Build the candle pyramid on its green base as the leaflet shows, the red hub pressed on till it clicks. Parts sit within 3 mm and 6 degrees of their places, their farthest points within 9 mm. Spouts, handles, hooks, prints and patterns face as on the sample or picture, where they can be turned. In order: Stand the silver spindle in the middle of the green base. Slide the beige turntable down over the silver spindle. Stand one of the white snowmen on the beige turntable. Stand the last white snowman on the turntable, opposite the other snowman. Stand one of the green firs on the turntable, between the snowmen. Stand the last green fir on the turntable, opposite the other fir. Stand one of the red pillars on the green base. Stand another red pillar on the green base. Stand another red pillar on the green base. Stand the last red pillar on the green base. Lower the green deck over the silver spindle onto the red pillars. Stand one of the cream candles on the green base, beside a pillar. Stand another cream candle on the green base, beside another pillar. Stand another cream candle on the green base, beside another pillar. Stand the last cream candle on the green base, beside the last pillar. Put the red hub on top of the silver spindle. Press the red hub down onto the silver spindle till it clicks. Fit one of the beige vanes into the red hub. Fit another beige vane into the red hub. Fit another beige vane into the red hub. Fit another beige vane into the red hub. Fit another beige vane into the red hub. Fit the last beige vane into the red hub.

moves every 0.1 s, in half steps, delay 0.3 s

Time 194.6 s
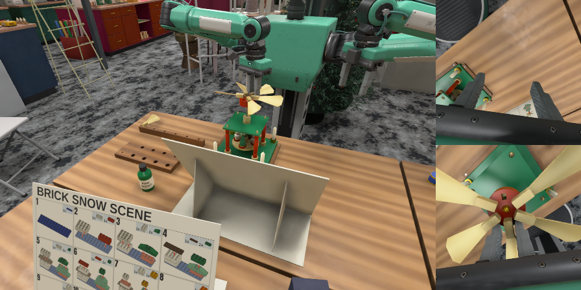C535 R532586454502600498441503580017e459529514 L605573429500600499535500406070e695541431

R496460505
R475448514500498500500
R448444522498496501500
R413448535498494501500
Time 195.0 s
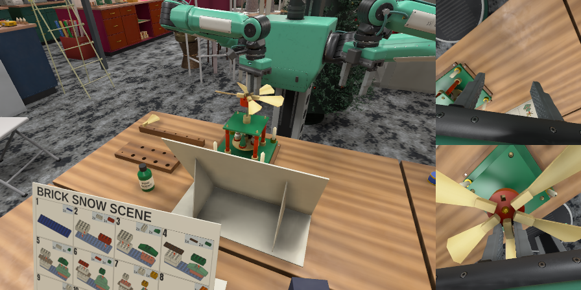C535 R532584454502600498441503581017e460527515 L605573429500600500535500406070e695541431

R388460544500492500511
R377484549500490500500e440518594
R374510549499488503500
R377530549499486503500
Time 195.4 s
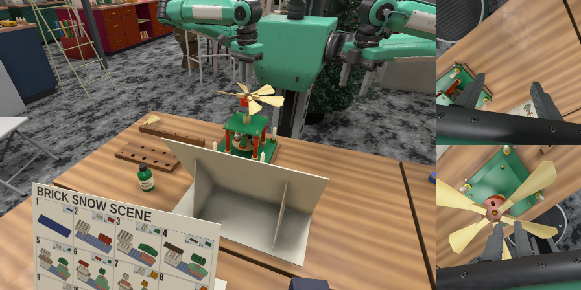C535 R522574458502600497439503579017e454525524 L605573429499600500535500406070e695541431

R379542548499486503500
R380550547499484503500
R382554546501484504500e468546587
R385558544501484504500e475544583
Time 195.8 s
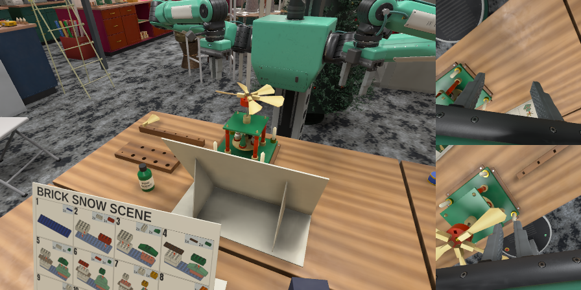C535 R492576469502600497431503572017e439534550 L605573429499600500535500406070e695541431

R388558544498484504500e481544581
R388562544498484504500
R388566544499484503500
R391570542499486503500
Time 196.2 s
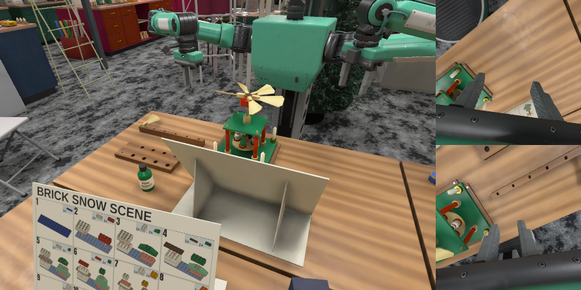C535 R467588478500600496423502564028e433544568 L605573429499600499535500406070e695541431

R393572541499486503500
R397576540499486503500
R399580539499486503500e502526544
R404584536498486504500e502522529
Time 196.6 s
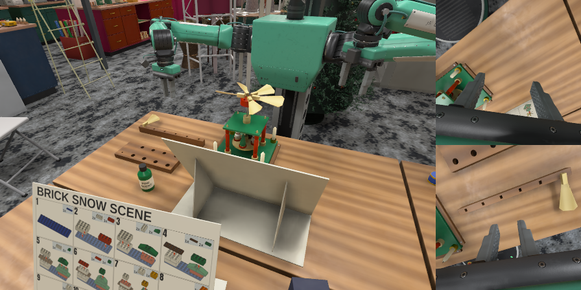C535 R446601486499600495417502556028e432552580 L604573429500600499535500406070e695541431

R414582532498488504500
R432572528498490501500
R451558520498492501500
R472538511
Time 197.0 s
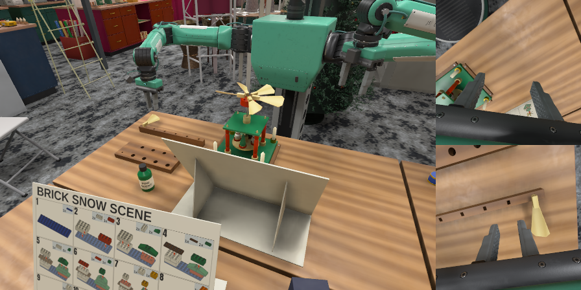C535 R422620495498600494411501546028e432559591 L604573429500600499535500406070e695541431

R485520507499498503500
R495506503
hold
hold
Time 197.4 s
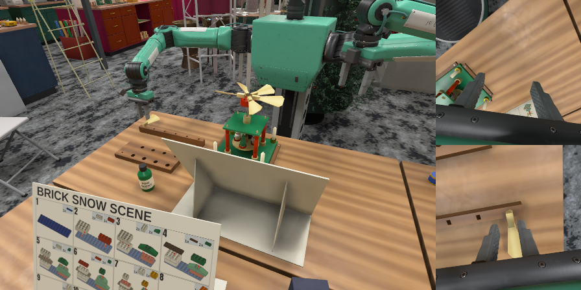C535 R413632498498600494409501542028e432562592 L604573429500600499535500406070e695541431

hold
hold
R502496499
R503496498
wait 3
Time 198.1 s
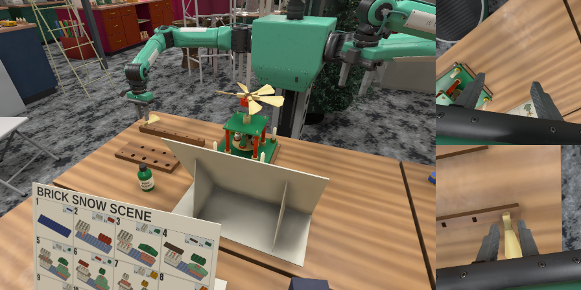C535 R412632498497600494409500541028e432562592 L604573429500600499535500406070e695541431

R504514502
R504528502
R503532501
R501524502
